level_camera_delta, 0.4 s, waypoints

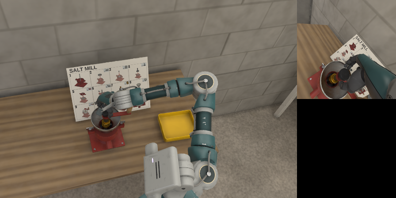R -83 1144 769, -1 100 0, -63 -1 78, 46, tips 15 16 124, 23 77 125, 6 77 125, -10 40 66, -21 39 60. Base. Camera 2153, 8 80 60, 100 -10 0

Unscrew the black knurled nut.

R499500501499603500496t500503500i500497500m500496500r500500500l500500500 B500500500
